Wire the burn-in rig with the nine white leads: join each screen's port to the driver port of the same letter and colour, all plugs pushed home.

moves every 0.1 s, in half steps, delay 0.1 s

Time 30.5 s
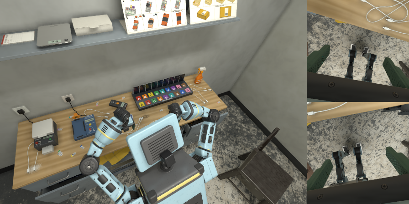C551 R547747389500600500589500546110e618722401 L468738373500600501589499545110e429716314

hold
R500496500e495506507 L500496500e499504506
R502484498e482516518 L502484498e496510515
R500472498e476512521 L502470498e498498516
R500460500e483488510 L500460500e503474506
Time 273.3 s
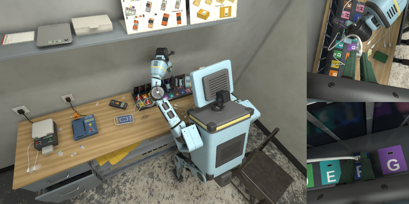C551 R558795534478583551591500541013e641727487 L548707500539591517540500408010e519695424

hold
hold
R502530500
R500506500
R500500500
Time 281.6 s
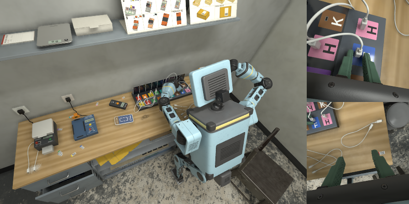C551 R664733507490597523592500540056e739707471 L596794528558577525540500408020e540746441

hold
hold
hold
L498492498500500500503
L494482497500500500505e488484499
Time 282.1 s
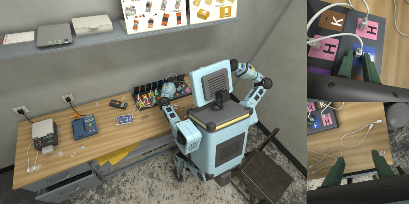C551 R664733507490597523592500540056e739707471 L596794528558578525540499408020e540745441

L487460494e478472499
L481438492
L477422493505504505500
L475416493511510511500
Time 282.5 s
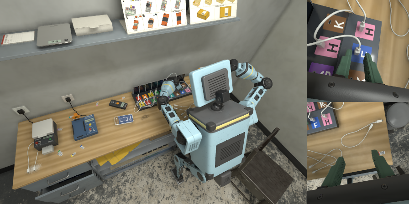C551 R664733507489597523592500540056e739707471 L593785527558578525540500408025e536740440

L471430494521516520500
L467448494528524529503e468450486
L463468497535530540500e470456486
L461482497540534545503e470466484
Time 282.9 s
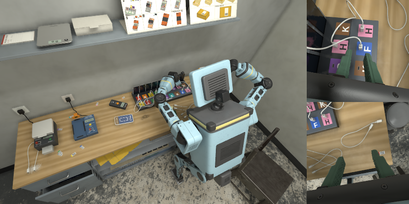C551 R664733507489597523592500540056e739707471 L587770525549581531528519406026e529730438

L463490497536534546500
L468490498527530539500
L476496499518522530500
L486496500512512519500
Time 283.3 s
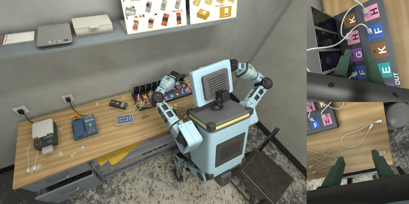C551 R664733507490597523592500540056e739706471 L579767525531585543494547412029e523724435

L494498499505506509500
hold
L500500500
hold
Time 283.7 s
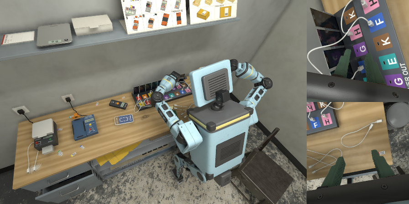C551 R664733507490597523592500540056e739706471 L577766525526585546484551415029e522722434

hold
B500500493
B499500482
B498499469
L502500500 B498499458
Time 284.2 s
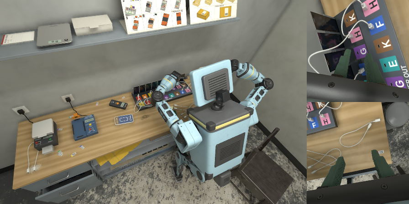C551 R667733506490597523593500538056e742706468 L580766526527585545482551416029e523722436

B497499447
B497499438
B496499432
B496499427
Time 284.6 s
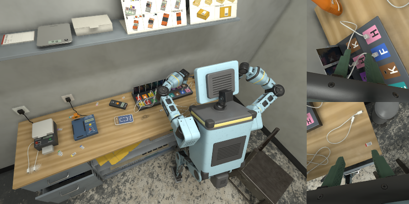C551 R689733498494597525597500523056e756706449 L606766531534585540469551419029e535722451

B496499425
B496500425
B496500428
B497499432
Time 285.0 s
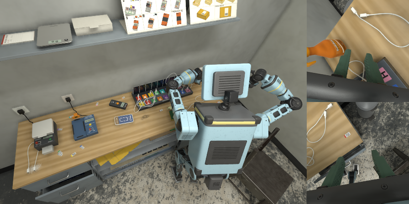C551 R716733480499597525600501500056e771707418 L643766531542585532452550428029e556722469

B497499438
B497499446
B498499456
B499500468
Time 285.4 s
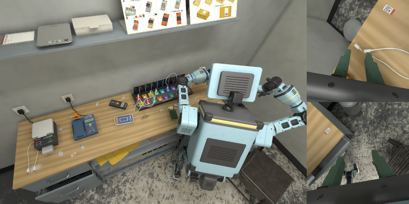C551 R736733461504597525598501481056e778707389 L674766525547585523439550439029e577722481

B499500481
hold
hold
hold
